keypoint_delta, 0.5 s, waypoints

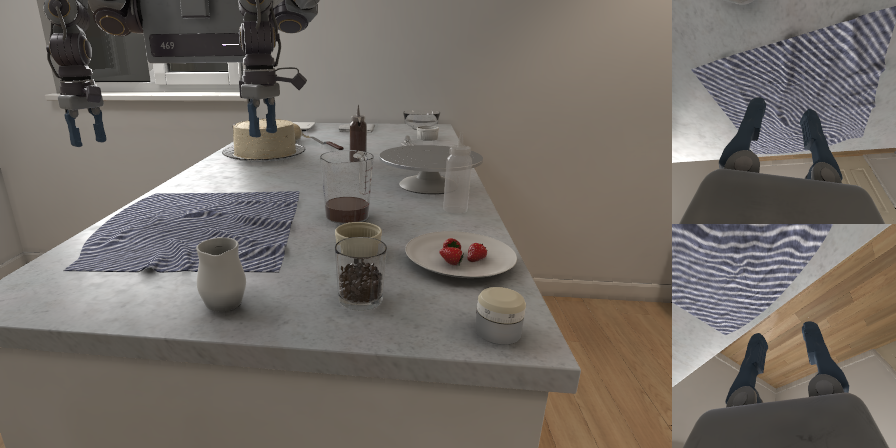R -535 189 1018, 0 100 0, -50 0 -87, 40. L -156 171 1008, 0 100 1, -50 0 -86, 40. Base. Camera 387, 0 36 93, 100 1 0

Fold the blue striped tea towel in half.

R520616488470499508529499492 L529633495531501491472501507 B500500500
